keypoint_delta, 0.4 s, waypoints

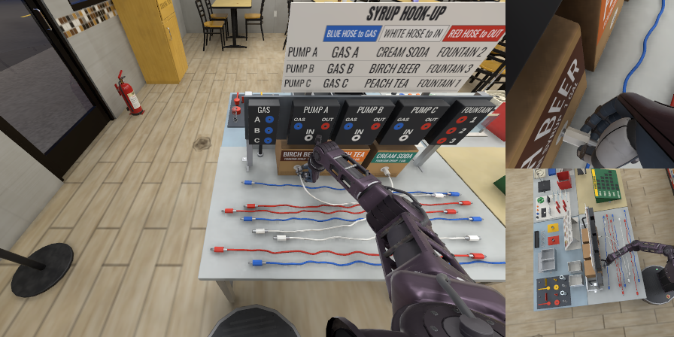R 189 601 511, -63 67 39, 71 70 -5, 8, tips 11 30 103, 19 54 105, 5 48 104, -8 33 49, -18 33 45. Base. Head -9 49. Camera 661, 0 75 66, 100 0 0

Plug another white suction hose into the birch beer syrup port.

R496501505510496517498486518t506531483i498482492m499485492r499501498l500501499 B500500500 E500500
